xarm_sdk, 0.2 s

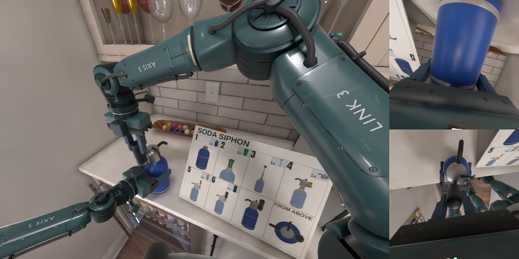R 454 82 252, 0 0 -100, -51 -86 0, 32. L 490 39 106, 69 -70 -21, 71 70 0, 90. Base. Camera 114 -21 528, 81 -19 -56, -23 -97 0
right.set_servo_cartesian([453.7, 82.2, 252.2, -180.0, 0.0, -30.4])
right.set_gripper_position(251)
left.set_servo_cartesian([489.8, 38.6, 106.5, 179.3, 78.0, 133.7])
left.set_gripper_position(697)
base.move(0.0, 0.0, 0.0)

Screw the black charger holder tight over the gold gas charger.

right.set_servo_cartesian([454.7, 82.0, 249.2, -180.0, 0.0, -55.4])
right.set_gripper_position(173)
left.set_servo_cartesian([490.1, 38.5, 106.4, 178.6, 77.8, 133.2])
left.set_gripper_position(580)
base.move(0.0, 0.1, 0.0)
